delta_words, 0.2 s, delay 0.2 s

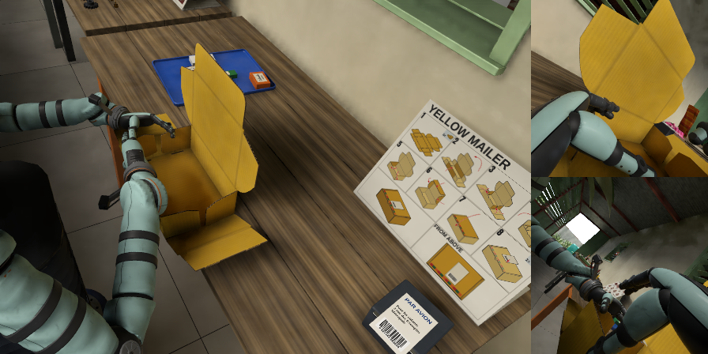R -234 668 706, -22 71 67, -22 -70 68, 81, tips 12 -9 104, 18 88 105, 4 89 105. L -204 687 793, 47 6 -88, -88 13 -46, 81, tips 16 9 104, 18 -89 104, 2 -89 105. Base. Camera 776, 8 70 71, 99 -12 0

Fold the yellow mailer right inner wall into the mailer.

R left 1 up 4 near 55 tipnear 1 tipright 1 close 23t501517501i500487501m500487500 L down 2 tipaway 0t493503498i500500500m501501500 B500500500
